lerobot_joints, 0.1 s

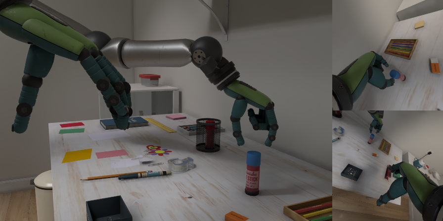R joints 27 39 -14 113 48 -86 4, 533 -254 230, 1 0 -100, 91 42 1, 96, tips 15 -12 123, 21 106 124, 4 106 125, -13 107 122, -28 104 102. L joints 60 1 -40 37 21 -53 22, 783 79 125, 5 -1 -100, -100 9 -5, 26, tips 15 -18 124, 15 -75 125, 7 -44 74, -10 -40 66, -21 -39 60. Camera 716 -584 306, -19 97 -18, 98 19 0
{"right_j1.pos": 26.5, "right_j2.pos": 38.8, "right_j3.pos": -13.9, "right_j4.pos": 113.2, "right_j5.pos": 48.1, "right_j6.pos": -85.8, "right_j7.pos": 4.3, "right_grip.pos": 100, "right_thumb_x.pos": 14.9, "right_thumb_y.pos": -12.0, "right_thumb_z.pos": 123.1, "right_index_x.pos": 21.1, "right_index_y.pos": 105.6, "right_index_z.pos": 124.2, "right_middle_x.pos": 4.0, "right_middle_y.pos": 106.3, "right_middle_z.pos": 125.3, "right_ring_x.pos": -12.5, "right_ring_y.pos": 106.7, "right_ring_z.pos": 121.6, "right_little_x.pos": -28.1, "right_little_y.pos": 104.4, "right_little_z.pos": 102.2, "left_j1.pos": 60.2, "left_j2.pos": 1.0, "left_j3.pos": -40.2, "left_j4.pos": 37.3, "left_j5.pos": 20.8, "left_j6.pos": -52.5, "left_j7.pos": 21.9, "left_grip.pos": 27, "left_thumb_x.pos": 14.8, "left_thumb_y.pos": -18.3, "left_thumb_z.pos": 124.3, "left_index_x.pos": 14.8, "left_index_y.pos": -75.3, "left_index_z.pos": 125.2, "left_middle_x.pos": 6.5, "left_middle_y.pos": -43.5, "left_middle_z.pos": 74.3, "left_ring_x.pos": -9.8, "left_ring_y.pos": -40.3, "left_ring_z.pos": 65.7, "left_little_x.pos": -21.0, "left_little_y.pos": -39.4, "left_little_z.pos": 59.6}

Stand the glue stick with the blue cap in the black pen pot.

{"right_j1.pos": 26.5, "right_j2.pos": 38.8, "right_j3.pos": -13.9, "right_j4.pos": 113.2, "right_j5.pos": 48.1, "right_j6.pos": -85.8, "right_j7.pos": 4.3, "right_grip.pos": 100, "right_thumb_x.pos": 14.9, "right_thumb_y.pos": -12.0, "right_thumb_z.pos": 123.1, "right_index_x.pos": 21.1, "right_index_y.pos": 105.6, "right_index_z.pos": 124.3, "right_middle_x.pos": 3.9, "right_middle_y.pos": 106.3, "right_middle_z.pos": 125.3, "right_ring_x.pos": -12.6, "right_ring_y.pos": 106.7, "right_ring_z.pos": 121.6, "right_little_x.pos": -28.1, "right_little_y.pos": 104.3, "right_little_z.pos": 102.2, "left_j1.pos": 59.8, "left_j2.pos": 0.2, "left_j3.pos": -40.2, "left_j4.pos": 34.8, "left_j5.pos": 20.4, "left_j6.pos": -50.1, "left_j7.pos": 21.8, "left_grip.pos": 24, "left_thumb_x.pos": 14.8, "left_thumb_y.pos": -20.3, "left_thumb_z.pos": 124.3, "left_index_x.pos": 14.8, "left_index_y.pos": -74.3, "left_index_z.pos": 125.2, "left_middle_x.pos": 5.5, "left_middle_y.pos": -43.5, "left_middle_z.pos": 74.3, "left_ring_x.pos": -9.9, "left_ring_y.pos": -41.0, "left_ring_z.pos": 64.9, "left_little_x.pos": -20.7, "left_little_y.pos": -39.4, "left_little_z.pos": 59.6}
